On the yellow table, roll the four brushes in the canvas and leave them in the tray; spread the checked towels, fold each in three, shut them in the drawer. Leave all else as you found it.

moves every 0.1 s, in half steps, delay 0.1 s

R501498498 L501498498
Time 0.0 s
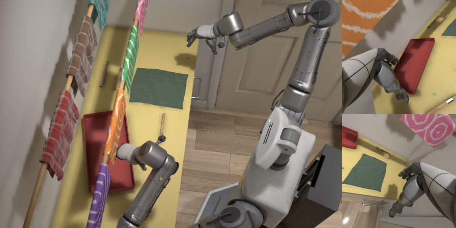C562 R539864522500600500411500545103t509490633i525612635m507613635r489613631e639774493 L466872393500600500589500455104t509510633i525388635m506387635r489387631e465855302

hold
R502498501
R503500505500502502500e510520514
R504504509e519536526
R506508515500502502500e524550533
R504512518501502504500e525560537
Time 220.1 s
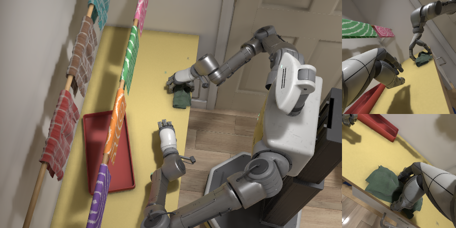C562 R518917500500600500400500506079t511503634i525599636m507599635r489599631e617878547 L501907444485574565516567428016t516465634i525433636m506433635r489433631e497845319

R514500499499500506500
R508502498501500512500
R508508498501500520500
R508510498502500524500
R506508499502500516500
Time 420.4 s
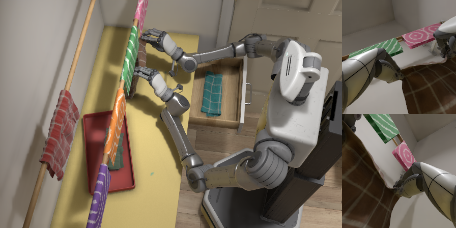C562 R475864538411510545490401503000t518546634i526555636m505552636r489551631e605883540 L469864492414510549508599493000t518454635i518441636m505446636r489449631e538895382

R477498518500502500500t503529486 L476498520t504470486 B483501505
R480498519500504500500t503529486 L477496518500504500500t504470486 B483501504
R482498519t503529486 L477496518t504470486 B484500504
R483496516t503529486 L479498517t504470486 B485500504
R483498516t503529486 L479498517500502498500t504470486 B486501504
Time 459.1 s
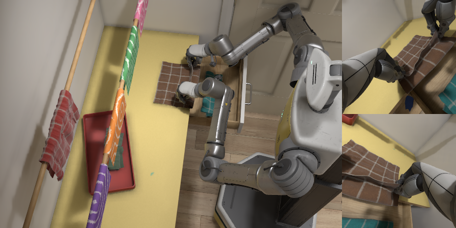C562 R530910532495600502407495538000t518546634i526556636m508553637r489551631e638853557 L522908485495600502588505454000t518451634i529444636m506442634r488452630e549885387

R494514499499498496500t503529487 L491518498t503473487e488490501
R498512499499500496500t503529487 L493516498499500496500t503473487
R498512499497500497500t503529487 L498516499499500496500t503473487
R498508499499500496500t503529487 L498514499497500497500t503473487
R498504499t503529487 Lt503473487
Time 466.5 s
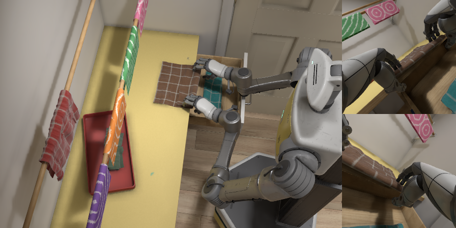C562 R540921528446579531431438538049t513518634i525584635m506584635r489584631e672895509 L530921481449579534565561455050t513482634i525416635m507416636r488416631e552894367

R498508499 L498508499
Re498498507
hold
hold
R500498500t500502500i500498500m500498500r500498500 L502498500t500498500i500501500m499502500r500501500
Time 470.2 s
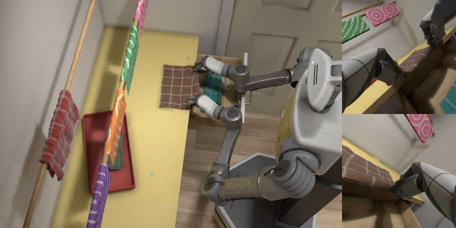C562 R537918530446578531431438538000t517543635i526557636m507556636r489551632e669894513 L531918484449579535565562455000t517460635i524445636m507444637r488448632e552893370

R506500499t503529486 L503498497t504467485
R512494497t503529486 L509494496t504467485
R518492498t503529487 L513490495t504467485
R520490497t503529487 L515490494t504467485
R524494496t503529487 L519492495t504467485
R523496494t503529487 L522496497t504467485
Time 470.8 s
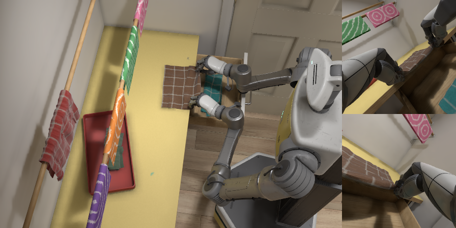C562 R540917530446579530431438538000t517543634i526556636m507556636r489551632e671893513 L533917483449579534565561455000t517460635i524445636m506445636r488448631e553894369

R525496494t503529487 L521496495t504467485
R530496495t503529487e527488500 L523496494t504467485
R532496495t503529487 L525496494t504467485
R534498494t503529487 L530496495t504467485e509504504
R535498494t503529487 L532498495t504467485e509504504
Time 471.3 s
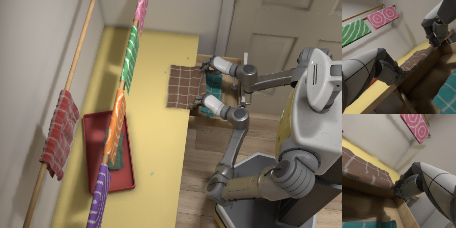C562 R547916529446579530431438538000t517543634i526556636m507556636r489551632e678891512 L539916483449579534565562455000t517460635i524445636m506445636r488449631e556896370

R537498493t503529487 L534498494t504467485e514506505
R540498495500500500500t503529487 L535498494t504467485e517508504
R539498493t503529487 L534498494t504467485
R526498496t503529487 L521498495t504467485
R510498498t503529487 Lt504467485
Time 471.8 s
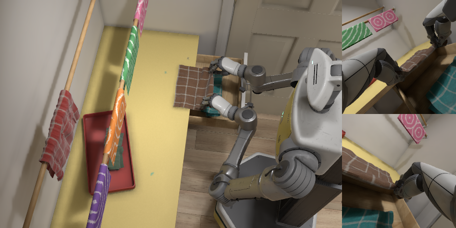C562 R556916528446579530431438538000t517543634i526556636m507556636r489551632e688887508 L548916482449579534565562455000t517460635i524445636m506445636r488449631e559897370

Rt503529487 Lt504467485
Rt503529487 L500500498t504467485
Rt503529487 Lt504467485
Rt503529487 Lt504467485
Rt503529487 Lt504467485
R500496498t503529487 L500496498t504467485
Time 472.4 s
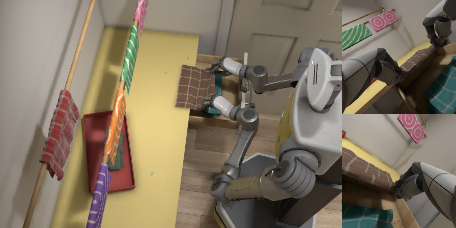C562 R557916528446579530431438538000t517543634i526556636m507556636r489551632e689887507 L549916481449579534565561455000t517460635i524445636m506445636r488449631e560898370

R498484500497498495500t503529487 L498486499497498495500t504467485
R494470501493498489500t503529487 L496474499493498489500t504467485
R488466503492496485500t503529487 L492468502490496486500t504467485
R484466502492496483500t503529487 L486468501490496486500t504467485
R474464502490496482500t503529487 L476466504490496482500t504467485e489488523
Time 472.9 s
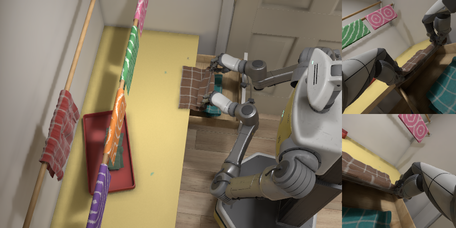C562 R556911528452584525426446539000t517543634i526556636m507556636r489551632e686883517 L547912482455584529571554454000t517460635i524445636m506445636r488449631e560897372

R464460504489496478500t503529487 L468464504487496480500t504467485e484484528
R454466505490494476500t503529487 L460468505487494479500t504467485e483482531
R450472506490494474500t503529487 L456474504487494479500t504467485
R450484506488494476500t503529487 L454484505487496479500t504467485
R452492505489496478500t503529487 L456492504487496480500t504467485
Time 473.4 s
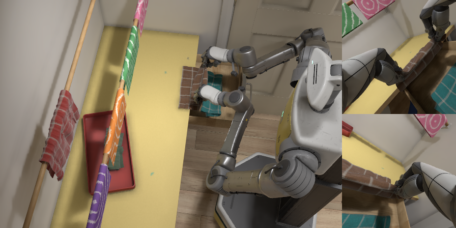C562 R545904529469594515415466540000t517543634i526556636m507556636r489551632e668872539 L538905483471594518581534452000t517460635i524445636m506445636r488449631e557894379

R452498505491496478500t503529487e420468546 L458500504487494480500t504467485
R454502507491494478500t503529487 L458502504489494480500t504467485
R456508506491494480500t503529487 L458508504490496482500t504467485e480480521
R460514503491496481500t503529487 L462514503490496484500t504467485e469474516
R464518504494496483500t503529487 L468516504492496483500t504467485e462470513
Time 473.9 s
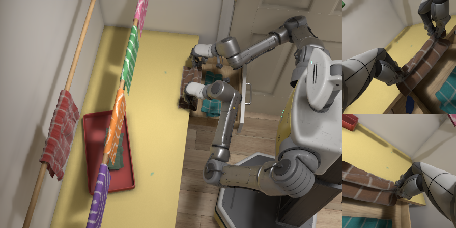C562 R534906531488599505408487538000t517543634i526556636m507556636r489551632e648865550 L528907484488599506587514452000t517460635i524445636m506445636r488449631e553889385

R470520505494496485500t503529487 L473518500492496483500t504467485e472476511
R480518503495498489500t503529487 L481516498493498489500t504467485
R488514501496500493500t503529487 L489514498497498495500t504467485
R494514499497500497500t503529487 L493514498497498497500t504467485
R496512499499500496500t503529487 L495514497497500497500t504467485
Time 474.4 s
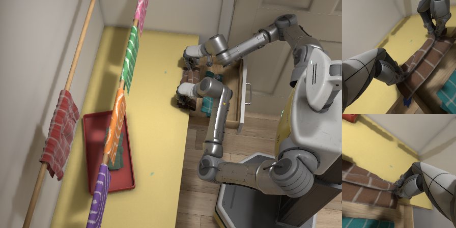C562 R528911532499600500407499537000t517543634i526556636m507556636r489551632e637864551 L523911485499600501589501454000t517460635i524445636m507444637r488449631e548885387

R496512499499498496500t503529487 L495512497499500496500t504467485
R496510499499498496500t503529487 L498510499499500496500t504467485
Rt503529487 L500506498t504467485
Rt503529487 Lt504467485
Rt503529487 Lt504467485
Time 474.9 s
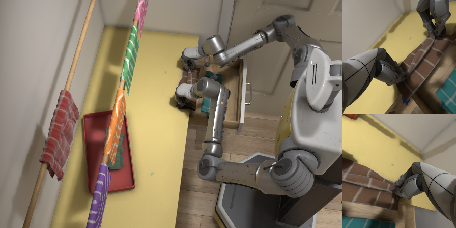C562 R527914532502600500407502536000t517543634i526556636m507556636r489551632e635864551 L522914485502600499589498454000t517460635i524445636m507444637r488449631e548885388

Rt503529487 Lt504467485
Rt503529487 Lt504467485
Rt503529487 Lt504467485
Rt503529487 Lt504467485
Rt503529487e501518487 Lt504467485
Rt503529487e502538475 Lt504467485
Rt503529487e503542470 Lt504467485
Rt503529487 Lt504467485
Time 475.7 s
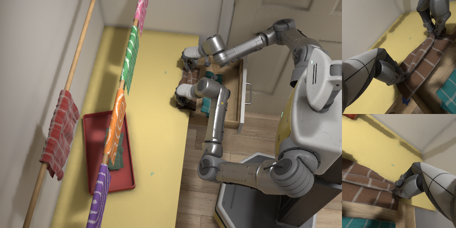C562 R527914532502600499407502536000t517543634i526556636m507556636r489551632e635868549 L522914485502600499589498454000t517460635i524445636m507444637r488449631e548885387

Rt503529487 Lt504467485
Rt503529487 Lt504467485
Rt503529487 Lt504467485
Rt503529487 Lt504467485
Rt503529487 Lt504467485
R502504500t503529487 L501504498t504467485
R502512500500502500500t503529487 L501512498t504467485
R501514498t503529487 L501514496t504467485
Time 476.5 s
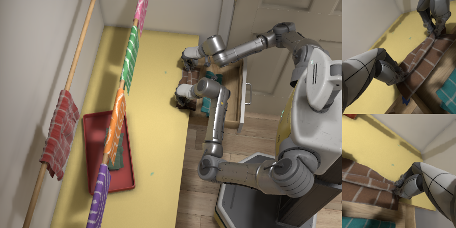C562 R527915532502600500407502536000t517543634i526556636m507556636r489551632e636871546 L522915485502600499589498454000t517460635i524445636m507444637r488449631e548885387

R501510498t503529487 L501510496t504467485
R500506498t503529487m499490495 L498504499t504467485
R496506501t503529487 L494502499t504467485
R490506500t503529487 L487502499t504467485
R484504502t503529487 L483502498t504467485
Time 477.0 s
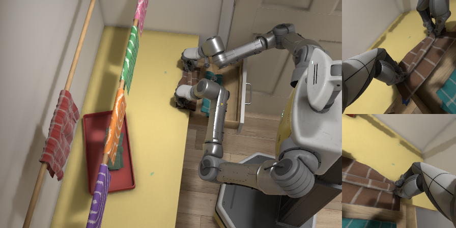C562 R527916532502600500407502536000t517543634i526556636m506555636r489551632e635872545 L521916485501600499589498454000t517460635i524445636m506445636r488449631e549885387

R480504501t503529487 L479502499t504467485
R478504501t503529487 L475502500t504467485
R484504502t503529487 L482500500t504467485
Rt503529487 Lt504467485
Rt503529487 Lt504467485
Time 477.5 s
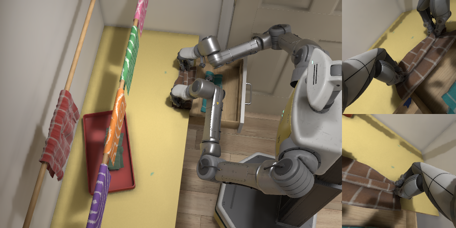C562 R522916532502600500407502536000t517543634i526556636m506555636r489551632e631873545 L516916486502600499589498454000t517460635i524445636m506445636r488449631e547883388

Rt503529487 Lt504467485
R500502500t503529487 Lt504467485
R500494500497500497500t503529487 L500490498497500497500t504467485
R500482500496500491500t503529487 L500478498496500493500t504467485
R500474500495500489500t503529487 L501472498495500489500t504467485e481478515
R502468500495500489500t503529487 L503470497493500489500t504467485e474472512
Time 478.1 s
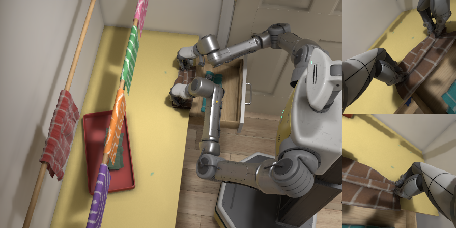C562 R522915532505600498407505536000t517543634i526556636m506556636r489551632e629871546 L516914486504600498589495454000t517460635i524445636m506445636r488449631e546883389

R506466499495500487500t503529487 L505468497493500487500t504467485e466464514
R508466498494500485500t503529487 L508468498492500485500t504467485e464460515
R508470498494500485500t503529487 L508472498492500485500t504467485e468462514
R510474500494500485500t503529487 L509476496492500485500t504467485e477466514
R514482499496500484500t503529487 L514484497493500487500t504467485e484474512
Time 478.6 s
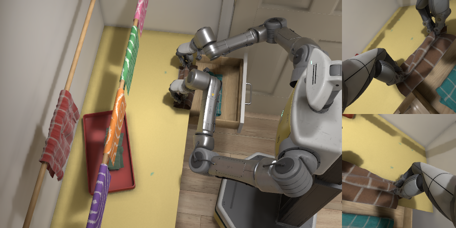C562 R524908532516598493408518536000t517544634i526556636m506556636r489551632e624866549 L518907486516598492587482455000t517460635i524445636m506445636r488449631e539874392

R518490498497500486500t503529487 L518492496493500489500t504467485e488480511
R520496497495500489500t503529487 L521498495493500489500t504467485e490484509
R522496497495500489500t503529487 L521498495495500489500t504467485e491486506
R516496498t503529487 L515498494496500493500t504467485e495490505
Rt503529487 Lt504467485
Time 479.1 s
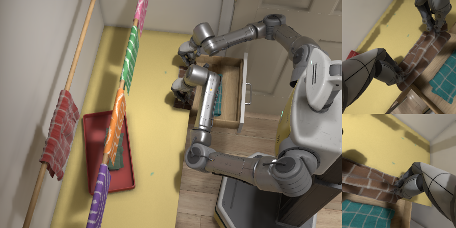C562 R528906532528595489411530535000t517544634i526556636m506556636r489551632e623862551 L523905485526596487585471456000t517460635i524445636m506445637r488449631e535870393

Rt503529487 Lt504467485
Rt503529487 Lt504467485
Rt503529487 Lt504467485
Rt503529487 Lt504467485
R502496500t503529487 Lt504467485
Rt503529487 Lt504467485
Rt503529487 L501498498t504467485
R502490500500500498500t503529487 L501492498500500500500t504467485e495490503
R504482499t503529487 L503484497500500498500t504467485e486482503
R504476499499500496500t503529487 L503478497499500496500t504467485e482476504
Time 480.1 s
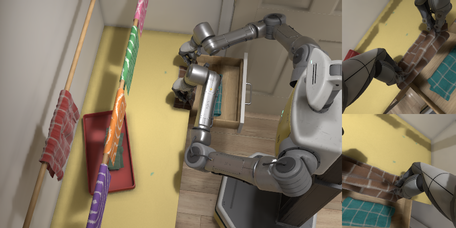C562 R529905531529595489412531535000t517544634i526556636m506556636r489551632e622862551 L524905485528595486585469457000t517460635i524445636m506445637r488449631e535869394

R504476499t503529487 L503476497t504467485e482476504
R502476500500500498500t503529487 L503476497498500499500t504467485e482474504
R504478499500500498500t503529487 L503478495498500499500t504467485e482474504
R502482500500500498500t503529487 L503486495t504467485
Rt503529487 Lt504467485
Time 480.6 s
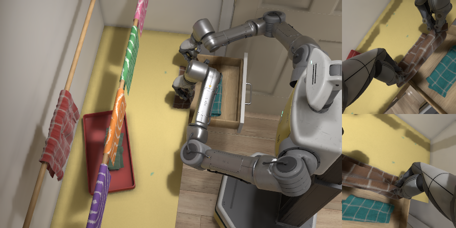C562 R530900531531594488412534534000t517544634i526556636m506556636r489551632e621859553 L524899485530594484584466457000t517460635i524445636m506444637r488449631e530863394

R502496500t503529487 L501498498t504467485
Rt503529487 Lt504467485
Rt503529487 Lt504467485
Rt503529487 Lt504467485
Rt503529487 Lt504467485
Rt503529487 Lt504467485
R502498500500500498500t503529487 L503498497500500498500t504467485
R508498500498500492500t503529487 L509500496496500493500t504467485e493486506
R514500499495500487500t503529487 L516504496493500487500t504467485e485472508
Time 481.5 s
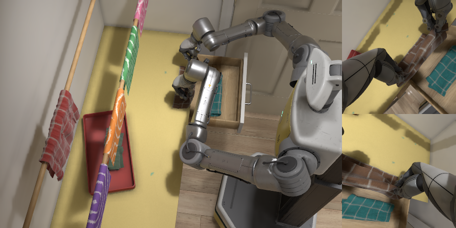C562 R530900531532594487413535534000t517544634i526556636m506556636r489551632e621859553 L524899485531594484584466457000t517460635i524445636m506444637r488449631e530862394

R516502500493500481500t503529487 L518506496492500483500t504467485e483466508
R518502500493500479500t503529487 L518506496491500480500t504467485e484466510
R518504500491500481500t503529487 L517504494489500480500t504467485e486466511
R518504498491500481500t503529487 L517504494490500482500t504467486e488468511
R512498499t503529487 L513502495495500489500t504467486e492476508
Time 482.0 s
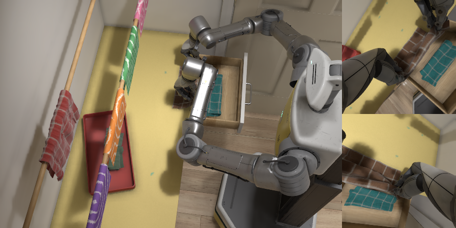C562 R535901531546587482419549532000t517544634i526556636m506556636r489551632e618857553 L529900484544587477577450461000t517460635i524445636m506444637r488449631e526854396

R506496501499500494500t503529487 Lt504467486
Rt503529487 L503500495500500498500t504467486
Rt503529487 Lt504467486
Rt503529487 Lt504467486
Rt503529487 Lt504467486
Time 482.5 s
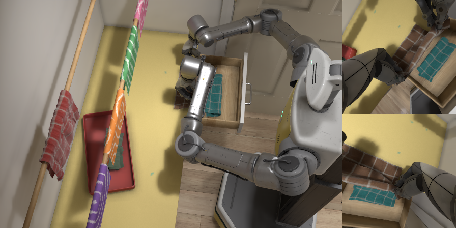C562 R537901531551584480422555530000t517544634i526556636m506556636r489551632e617856553 L531900484549584475575445462000t517460635i524445636m507444637r488449631e525851397

Rt503529487 Lt504467486
Rt503529487 Lt504467486
R502498500t503529487 Lt504467486
R514502499502500501500t503529487 L513504495500502502500t504467486e496494499
R526508498503500503500t503529487 L525512492501502504500t504467486e491488496
R530512497501500506500t503529487 L529516491501500506500t504467486e494494493
R526512496501500506500t503529487 L525516492503500505500t504467486
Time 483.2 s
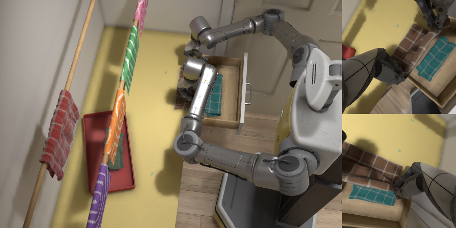C562 R540903530550585481421553531000t517544634i527556636m506556636r489551632e620857553 L534902484547585475575447461000t517460636i524445636m507444637r488449631e524850396

R518514498503500503500t503529487 L519518493503500503500t504467486
R510516500503500503500t503529487 L513520495501500504500t504467486
R508518500501500506500t503529487 L509520496501500504500t504467486
R508518500501500506500t503529487 L507520494503500503500t504467486
R506516499503500505500t503529487 L507520494503500505500t504467486
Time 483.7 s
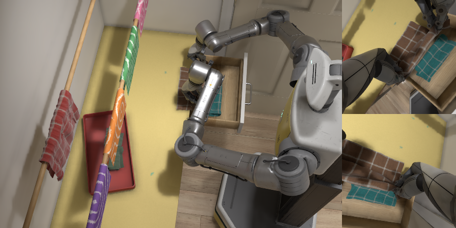C562 R543908530546587482419550531000t517544634i527556636m506556636r489551632e626859553 L537907483544587477577450461000t517460636i524445636m507444637r488449631e525852395

R504516499t503529487 L505520495t504467486
R502510500t503529487 L503514495501502504500t504467486
R502504500500502502500t503529487 Lt504467486
Rt503529487 Lt504467486
R502496501500500502500t503529487 Lt504467485
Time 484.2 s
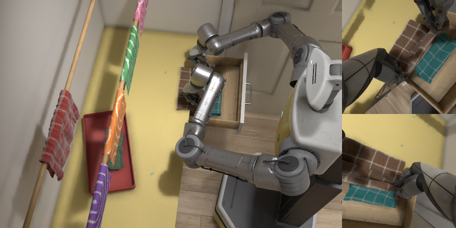C562 R544911530544588483418548532000t517544634i526556636m506556636r489551632e628861553 L538910483542588478578453460000t517460636i524445636m507444637r488449631e525855394

Rt503529487 Lt504467485
R500496500t503529487 Lt504467486
Rt503529487 L501502496t504467486
R500502500t503529487 L499506496t504467486
R498508500t503529487 L499512496t504467486
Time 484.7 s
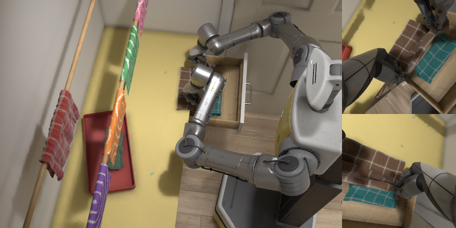C562 R543911530544588483418547532000t517544634i526556636m506556636r489551632e629861553 L538910483542588478578453460000t517460636i524445636m507444637r488449631e525855394

R496510501t503529487 L497512497t504467486
R496506501t503529487 L495508495t504467486
R492500500t503529487 L491504496t504467485
R488496501502500501500t503529487 L489502496500500502500t504467486
R484496502t503529487 L485498497t504467486
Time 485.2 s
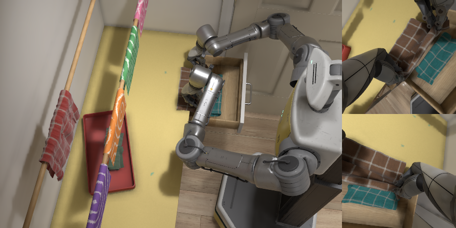C562 R542913530544588483418547532000t517544634i526556636m506556636r489551632e627862552 L536912483542588478578453460000t517460635i524445636m507444637r488449631e526856393

R484496502501500504500t503529487 L483498496501500504500t504467486
R482494500501500506500t503529487 L481498496503500505500t504467486
R482494500504500507500t503529487 L483498496503500505500t504467486
R480494501504500507500t503529487 L481496496503500505500t504467486
R480494503504500507500t503529487 L481496498504500507500t504467486
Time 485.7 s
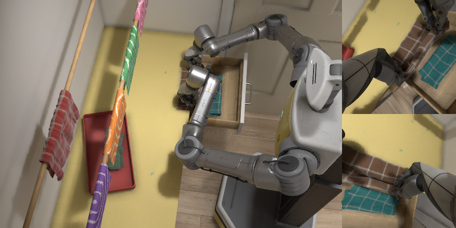C562 R537913530541590484416544533000t517544634i526556636m506556636r489551632e625863551 L531912483539590480580456459000t517460636i524445636m507444637r488449631e525855393

R486494501t503529487 L487498497t504467486
Rt503529487 Lt504467486
Rt503529487 Lt504467486
Rt503529487 Lt504467486
Rt503529487 Lt504467486
R496496499500500502500t503529487 L495502495500502502500t504467486
R489498498501500504500t503529487 L488504495501502504500t504467486
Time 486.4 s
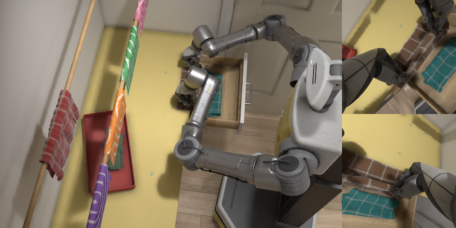C562 R535912530538591485415541533000t517544634i526556636m506556636r489551632e623863550 L529912483537591482581459459000t517460636i524445636m507444637r488449631e524854392

R485500497501500506500t503529487 L484506494501500506500t504467486
R485500495503500505500t503529487 L484506494503500505500t504467486
R485500495504500509500t503529487 L484504494504500509500t504467486
R485500495506500515500t503529487 L484502492508500515500t504467485
R485502495507502519500t503529487 L484502492509500519500t504467485
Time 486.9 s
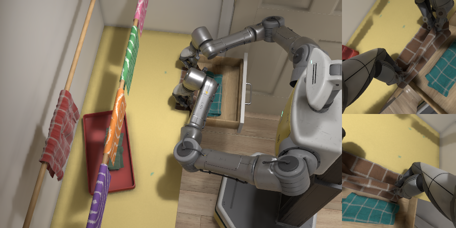C562 R531913529534593487413537534000t517544634i526556636m506556636r489551632e622865549 L525913483532593483583464458000t517460636i524445636m507444637r488449631e524855390

R483500496509502519500t503529487 L484502494508500517500t504467486e492498485
R487500499505500513500t503529487 L489502496507500511500t504467486e494498491
R496500499t503529487 L495500495t504467486
Rt503529487 Lt504467486
Rt503529487 Lt504467486
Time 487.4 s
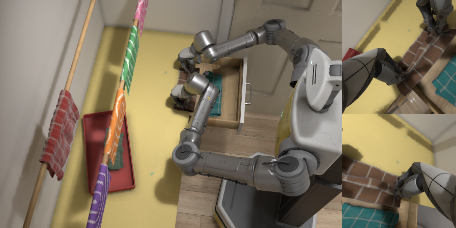C562 R527914529523597491410525535000t517544634i526556636m506556636r489551632e624868548 L521914482522597489586475456000t517460636i524445636m507444637r488449631e522855387

Rt503529487 Lt504467486
Rt503529487 L501500498t504467486
Rt503529487 Lt504467486
Rt503529487 Lt504467486
Rt503529487 Lt504467486
Rt503529487 Lt504467486
Rt503529487 Lt504467486
Rt503529487 Lt504467486
Rt503529487 Lt504467486
Rt503529487 Lt504467486
Rt503529487 Lt504467486
Rt503529487 Lt504467486
Rt503529487 Lt504467486
Rt503529487 Lt504467486
Rt503529487 Lt504467486
Rt503529487 Lt504467486
Rt503529487 Lt504467486
Rt503529487 L500494498497498497500t504467486
Rt503529487 L496486499495496489500t504467486
Rt503529487 L494480499492492485500t504467486
Rt503529487 L494480499492490483500t504467485i497519491
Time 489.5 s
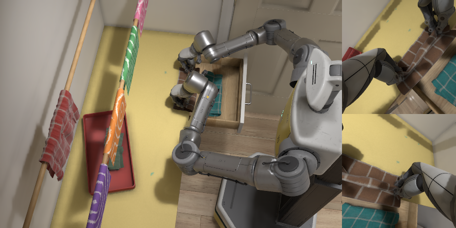C562 R527914529523597491410525535000t517544634i526556636m506556636r489551632e624868548 L521912482526596488586472458000t517460636i524445636m507444637r488449631e522854388

Rt503529487 L494480499492490483500t504467485i497519491
Rt503529487 L491478498494492483500t504467485
Rt503529487 L491478498494492483500t504467485
Rt503529487 L493478498491490481500t504467486
Rt503529487 L498484499493492487500t504468486
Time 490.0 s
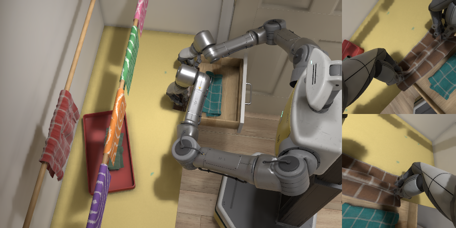C562 R527914529523597491410525535000t517544634i526556636m506556636r489551632e624868548 L519907482541590485584456467000t517459635i524444636m507444637r488449631e522851391

Rt503529487 L500490498t504468486
Rt503529487 L499496496500500498500t504468486
Rt503529487 Lt504468486
Rt503529487 Lt504468486
Rt503529487 Lt504468486
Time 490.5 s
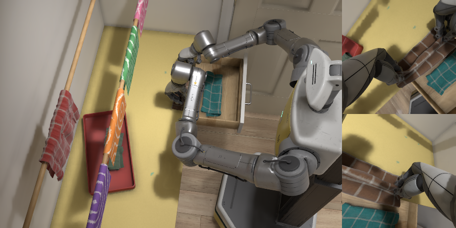C562 R527914529523597490410525535000t517544634i526556636m506556636r489551632e624868548 L519905483548586483581449472000t517459635i524444636m507444637r488449631e522849393

Rt503529487 Lt504468486
Rt503529487 Lt504468486
Rt503529487 Lt504468486
R500498500503500503500t503529487 L501504496502502508500t504468486
R500498498503500505500t503529487 L501514496506506517500t504468486
R500498498504500507500t503529487 L501520496509510520500t504468486
R500498498504500509500t503529487 L501520494509510522500t504468486
R500498498504500509500t503529487 L501520496510510524500t504468486
